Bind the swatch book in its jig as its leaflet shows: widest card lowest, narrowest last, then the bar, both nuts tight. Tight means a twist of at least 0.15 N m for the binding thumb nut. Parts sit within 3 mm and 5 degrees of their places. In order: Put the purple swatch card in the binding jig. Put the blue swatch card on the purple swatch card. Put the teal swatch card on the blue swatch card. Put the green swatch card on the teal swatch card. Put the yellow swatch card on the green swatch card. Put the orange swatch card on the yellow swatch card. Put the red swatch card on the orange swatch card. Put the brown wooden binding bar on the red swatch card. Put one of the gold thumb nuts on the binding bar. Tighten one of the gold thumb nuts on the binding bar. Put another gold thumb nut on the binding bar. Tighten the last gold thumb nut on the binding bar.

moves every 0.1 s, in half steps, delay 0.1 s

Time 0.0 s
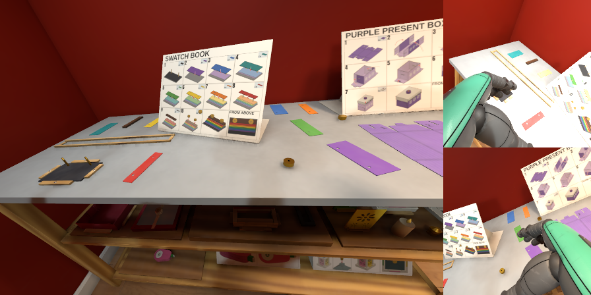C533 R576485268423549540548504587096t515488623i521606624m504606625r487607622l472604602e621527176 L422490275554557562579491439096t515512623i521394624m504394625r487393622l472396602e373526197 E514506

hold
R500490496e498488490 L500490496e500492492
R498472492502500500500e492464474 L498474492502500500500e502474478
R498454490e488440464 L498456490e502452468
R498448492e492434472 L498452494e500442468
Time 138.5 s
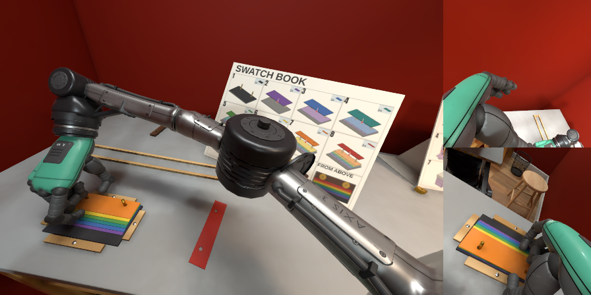C535 R444572292514599498487500401024t517520606i516574608m506544571r490540562l479539557e515530291 L416480216521537591598489482096t515512623i521394624m504394625r487393622l472396602e409536134 E480514

R504470498500498500500t500502500i500498500m500500501l501499502
R522452495500490502500t499501500l501500501e518472509
R546442494500478502500t500504500i501496499m500500498r500500498l501501499e539456514
R573450488500458504500t500501500i500499500m500500501r500500501l500500501e557458521
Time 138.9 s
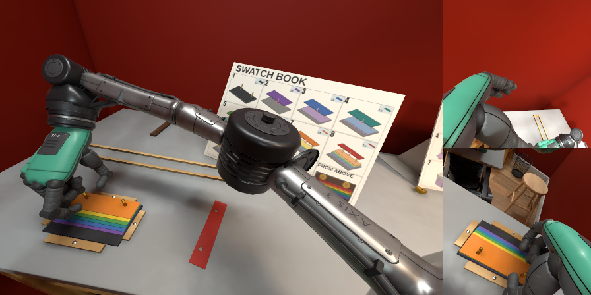C535 R446566292513599499490500400022t517521606i517572608m506544574r490540566l479539559e516527291 L416480215521537591598489482096t515512623i521394624m504394625r487393622l472396602e409536134 E480514

R591466483498442506500t500503499i500498499m500499500r500500499l501500500e565474525
R597482483498436504500t501500500i499501500m500500501r500500501l500500501e567488525
R593490485496434504500i500501500e563480517
R591498485494434504500t500499501e561468511
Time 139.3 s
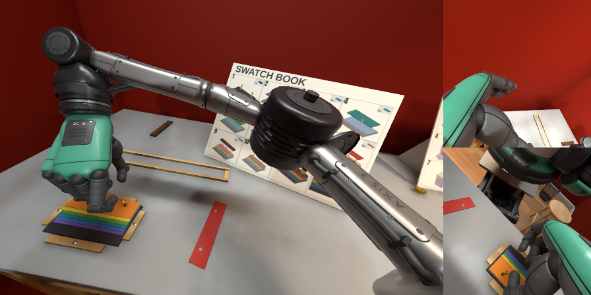C535 R463558290508600504527501404018t517523606i517570607m506543574r490540565l479539559e529521297 L416480216521537591598489482096t515512623i521394624m504394625r487393622l472396602e409536134 E480514

R589500485494432504500e560456503
R591508485494432502500e562452497
R591512487494434502500e564458495
R587520487494438502500e564474497
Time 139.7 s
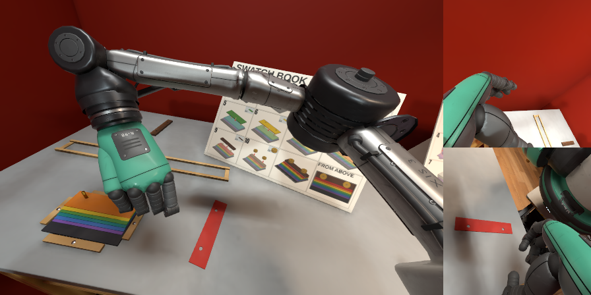C535 R482558288503600504569501428020t517522607i517571607m506543574r490540566l479539559e543512299 L416480215521537591598489482096t515512623i521394624m504394625r487393622l472396602e409535134 E480514

R581526488494444500500e560482495
R567530488494454500500e550484493
R552530491496466500500e540484492
R534526494498480500500e522492495
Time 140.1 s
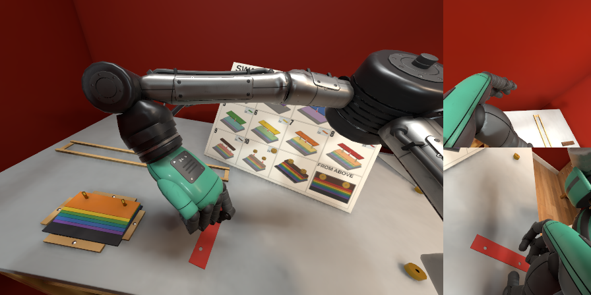C535 R499564286500600501592500460020t517522607i517571607m506543574r490540566l479539559e555508298 L416480216521537591598489482096t515512623i521394624m504394625r487393622l472396602e409536134 E480514

R520520497
R508510500
hold
hold
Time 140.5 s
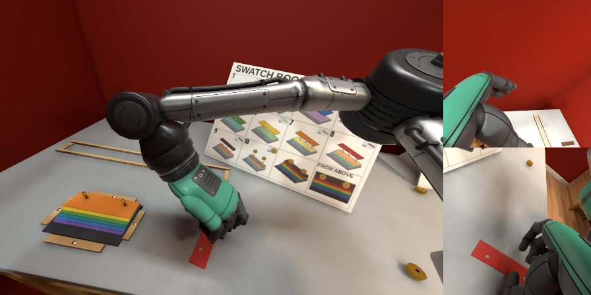C535 R504568286500600500595500469020t517522607i517571607m506543574r490540566l479539559e559507298 L416480216521537591598489482096t515512623i521394624m504394625r487393622l472396602e409536134 E480514

hold
R500506498
R500514496500498498500
R500522496
R500528496
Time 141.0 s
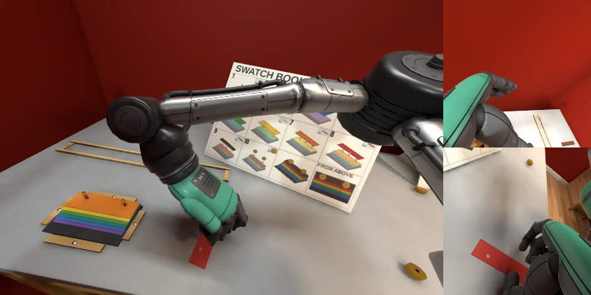C535 R504570286500600500595500469020t517522607i517571607m506543574r490540566l479539559e559508298 L416480216521537591598489482096t515512623i521394624m504394625r487393622l472396602e409536134 E480514

R500526498
R500522498
R500516498
R500512500t500503500i500498501
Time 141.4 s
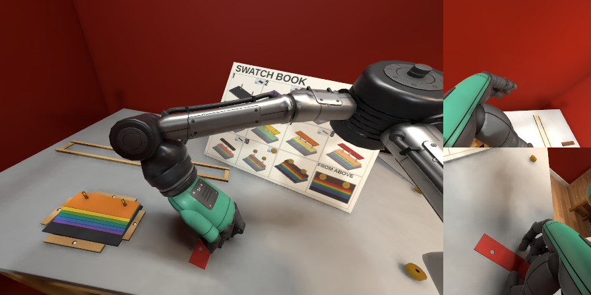C535 R504575285501600500595499469020t517522607i517571607m506543574r490540566l479539559e558510299 L416480216521537591598489482096t515512623i521394624m504394625r487393622l472396602e409536134 E480514

R500508500t501505500i501496501
R502506500i501495500
Ri500495500
Ri500495500
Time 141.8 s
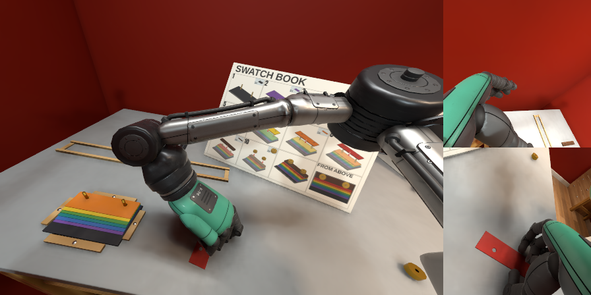C535 R504577285501600500595500469015t517526606i518568607m506543574r490540566l479539559e557511300 L416480216521537591598489482096t515512623i521394624m504394625r487393622l472396602e409536134 E480514

R500500500t500498500i499500500
R500494500t500500499i500498499m500500499r500500499l500500499e500492498
R500484500t500503498i501496498m500500497r500500497l500500497e500488496
R500476500t500506498i501493498m500500497l501500497e500486494
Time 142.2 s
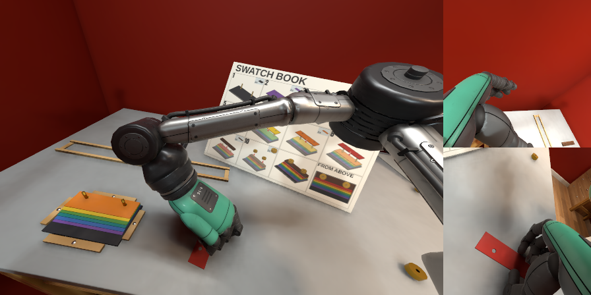C535 R504576285501600500595499469014t517525606i517566607m506543573r490540565l478539559e558511299 L416480215521537591598489482096t515512623i521394624m504394625r487393622l472396602e409535134 E480514

R500472500m500500497r500500497
R500478500t501502502i500498502m500500503r500500503l500500503
R500486500t501502502i500498502r500500503
Rt500502502i500497502
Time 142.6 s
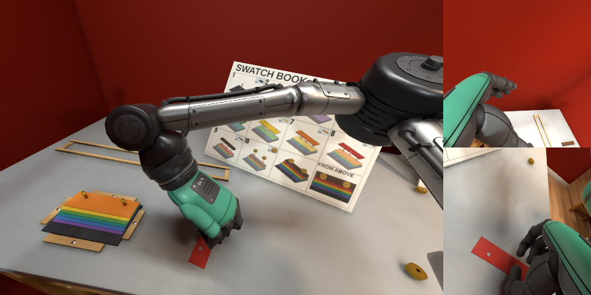C535 R504571285501600500595499469006t518531606i518561607m506543572r490540565l479539558e558508298 L416480215521537591598489482096t515512623i521394624m504394625r487393622l472396602e409535134 E480514

Rt500504500i501495500
Rt500504500i501495500
Rt500504500i501495500
Rt500503500i500495500
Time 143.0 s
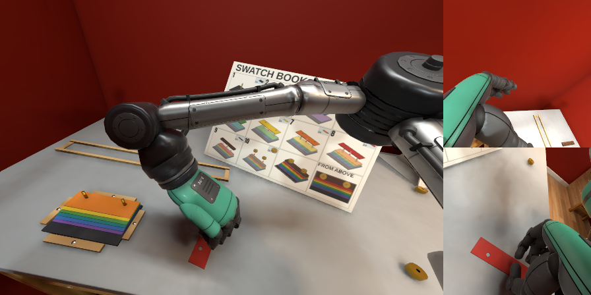C535 R504570285501600500595499469000t518535607i519555608m506543574r490540566l478539560e558508298 L416480215521537591598489482096t515512623i521394624m504394625r487393622l472396602e409535134 E480514

Rt500503500
Rt500500499i500502500
Rt500494500i499511500
Rt499488500i498516500
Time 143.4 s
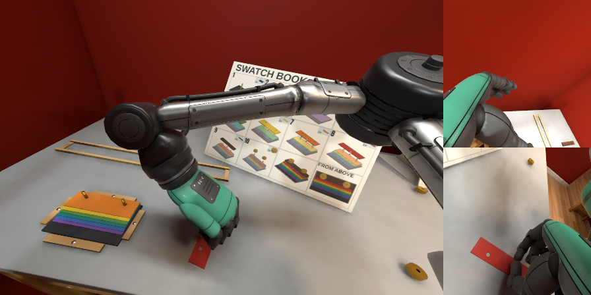C535 R504570285501600500595499469000t518537606i519553608m506543574r490540566l478539560e558508298 L416480215521537591598489482096t515512623i521394624m504394625r487393622l472396602e409535134 E480514

R500498500500502502500t499487501i498516500
Rt499491500
R500500502
hold
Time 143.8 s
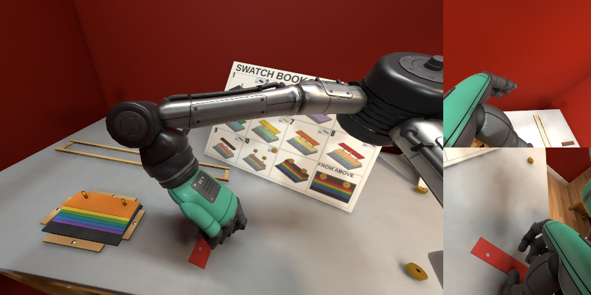C535 R504570285500600500595500468019t517523607i517571608m506543574r490540566l478539560e559508298 L416480215521537591598489482096t515512623i521394624m504394625r487393622l472396602e409535134 E480514

hold
hold
R500504498
R500508498
R500514500
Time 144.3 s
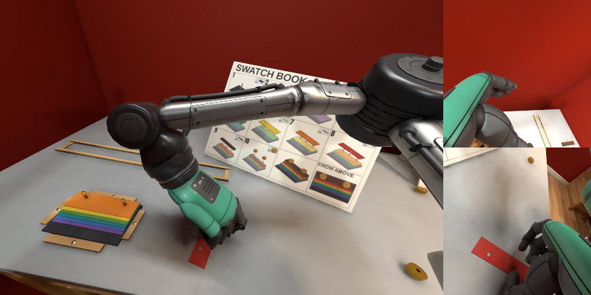C535 R504571285500600500595500468020t517523607i517572608m506543574r490540566l478539560e559508298 L416480215521537591598489482096t515512623i521394624m504394625r487393622l472396602e409535134 E480514

R500518500
R500518500
R500516500
R500512500
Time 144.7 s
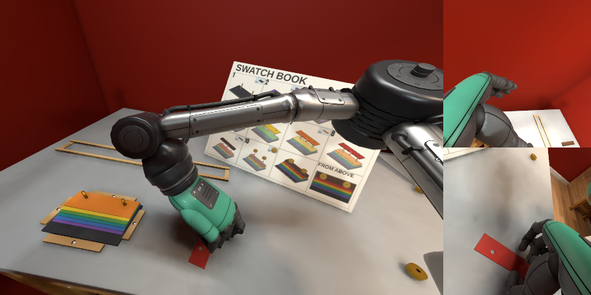C535 R504575285500600500595500468020t517523607i517572608m506543574r490540566l478539560e558510299 L416480215521537591598489482096t515512623i521394624m504394625r487393622l472396602e409535134 E480514

R500508500t500503500i500497500
R500508500t501505500i501495500
R500508500
R500508500i500495501
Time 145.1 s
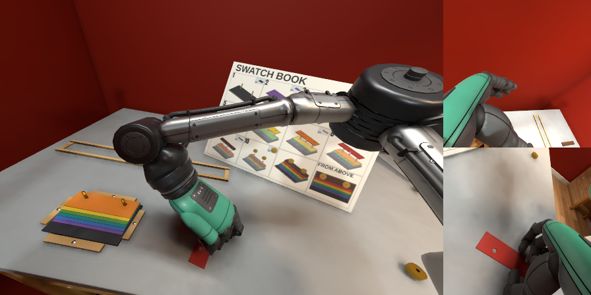C535 R504576285500600500595500468015t517526606i517568607m506543574r490540566l478539560e558511300 L416480215521537591598489482096t515512623i521394624m504394625r487393622l472396602e409535134 E480514

Ri500496501
R500502500t500499500i500499500l501500499
R500498500t500502499i500497499m500500497r500500498l501500498
R498488500t500505498i500495498r500500497l501500497e500490498
R500476500t500505498m500500497r500500497e500484494
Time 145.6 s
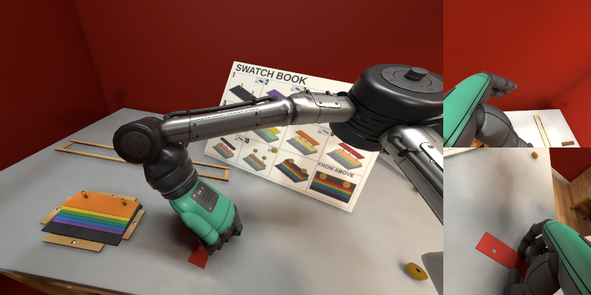C535 R504576285500600500595500468014t517526606i517567607m506543573r490540565l479539559e558511299 L416480215521537591598489482096t515512623i521394624m504394625r487393622l472396602e409535134 E480514

R500470500t500507498i501493498m500500497r500500497l501500497e504484494
R500472498m500500497r500500497e502490496
R500484500m500500497r500500497l500500498e500496498
Rm500500497r500500497l500500498e498496498
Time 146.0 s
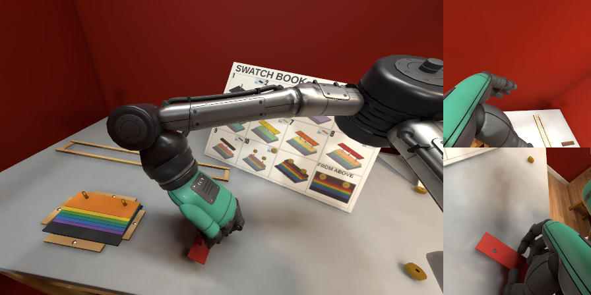C535 R503571285500600500595500468014t517526607i517566608m506544569r490540561l479539555e558509299 L416480215521537591598489482096t515512623i521394624m504394625r487393622l472396602e409536134 E480514

hold
Rm500500497r500501497l500501498
R500498498500502500500
R492486500500504500500
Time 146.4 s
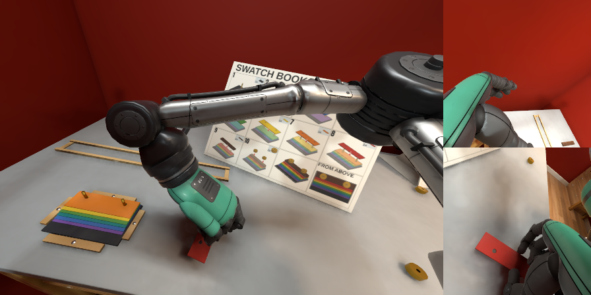C535 R504570285500600500595500468014t517526607i517566608m506544565r490540558l479540553e559508298 L416480215521537591598489482096t515512623i521394624m504394625r487393622l472396602e409535134 E480514

R482472503500508500500m500501498r500501499l500501498
R462458508500526500500
R442452511500544500500e460482494
R429456512500554500500m500501499r499501499e450482493
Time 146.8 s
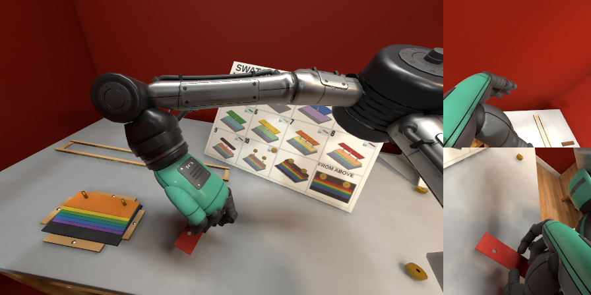C535 R498564286500600500590500456014t517526607i517566608m506545563r490541557l478541551e556506298 L416480215521537591598489482096t515512623i521394624m504394625r487393622l472396602e409535134 E480514

R425466514502556500500e448492495
R425478514502558500500e452500497
R427484514500558500500e458500494
R427488514500560502500e462500494
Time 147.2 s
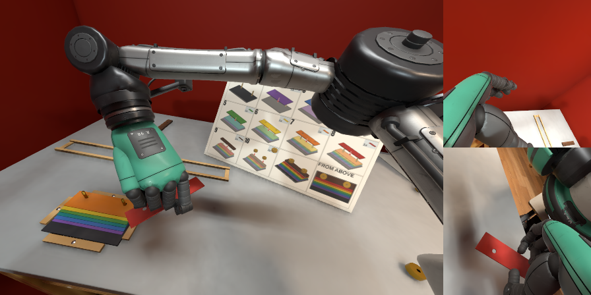C535 R482557288501600500564499423015t517526607i517566608m506545563r490542556l478541551e545504296 L416480215521537591598489482096t515512623i521394624m504394625r487393622l472396602e409535134 E480514

R427494514502560502500e464510498
R425498514502558500500e466526504
R423506514500558500500e462546510
R425512514500554502500e466542508
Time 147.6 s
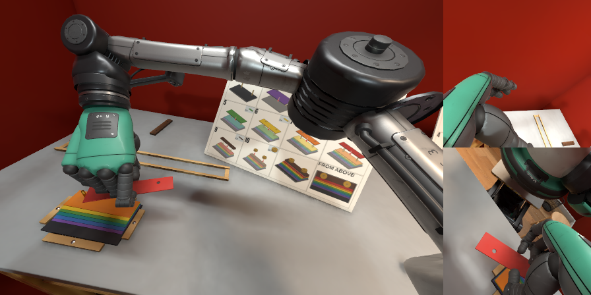C535 R466556289502600500527499404015t517526607i517566608m506545563r490542556l478541551e536507295 L416479215521537591598489482096t515512623i521394624m504394625r487393622l472396602e409535134 E480514

R431520514502550502500e472540505
R442526511502540502500e478532503
R456528508500530502500e484530503
R472526505500518502500e490528505
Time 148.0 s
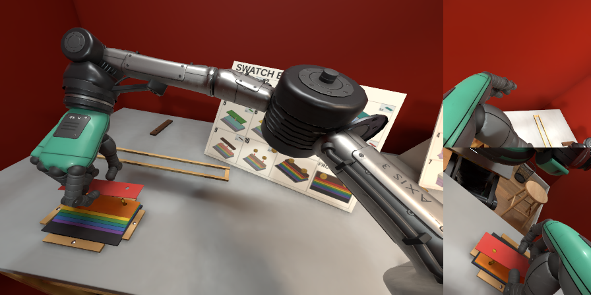C535 R452560291502600499494499400015t517526607i517566608m506545563r490542556l478541551e529515295 L416479215521537591598489482096t515512623i521394624m504394625r487393622l472396602e409535134 E480514

R486520503e494522504
R494512500e496514502
R498502500
hold
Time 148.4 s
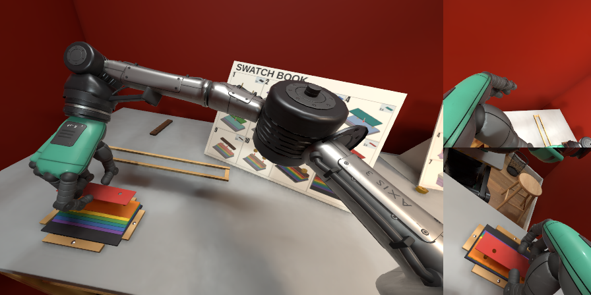C535 R449563292501600499489499401015t517526607i517566608m506545563r490542556l478541551e527520296 L416480215521537591598489482096t515512623i521394624m504394625r487393622l472396602e409535134 E480514

hold
hold
hold
R500502500
